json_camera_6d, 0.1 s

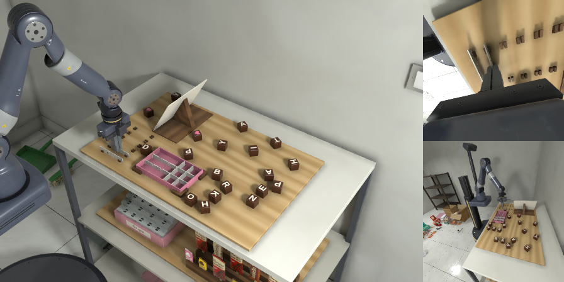R -329 22 1637, 0 77 64, 60 -51 62, 1. Base. Camera 1085, 0 -77 -63
{"arm": {"position": [-0.329, 0.022, 1.637], "rotation": [-0.796, -0.385, 0.467, 0.605, -0.505, 0.615], "gripper": 0.001}, "base": [0.000, 0.000, 0.000]}

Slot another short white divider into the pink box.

{"arm": {"position": [-0.328, 0.019, 1.634], "rotation": [-0.796, -0.385, 0.467, 0.605, -0.504, 0.616], "gripper": 0.000}, "base": [0.000, 0.000, 0.000]}
